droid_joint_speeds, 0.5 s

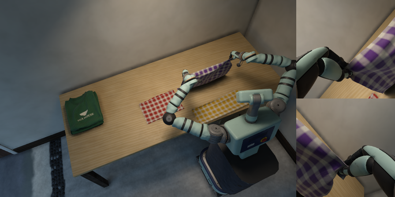R joints 115 80 -75 113 93 -79 83, 588 -195 1083, 26 3 -97, 96 10 26, 0, tips 12 37 105, 18 42 105, 2 42 107. L joints 88 72 -38 112 95 -97 78, 587 200 1085, 25 -4 -97, -95 17 -26, 0, tips 13 -37 104, 18 -41 105, 4 -35 104. Torso joints 152. Base. Camera -228 701 2394, 50 -12 -86, -37 -92 -9

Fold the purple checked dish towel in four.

[-0.02, 0.08, -0.02, 0.19, 0.08, -0.06, 0.11, 1.00, 0.000, 0.000, 0.000, 0.000, 0.000, 0.000, 0.000, 0.000, 0.000, -0.05, 0.10, -0.03, 0.20, 0.11, -0.04, 0.14, 1.00, 0.000, 0.000, 0.000, 0.000, 0.000, 0.000, 0.000, 0.000, 0.000, 0.000, 0.000, 0.000, 0.000]
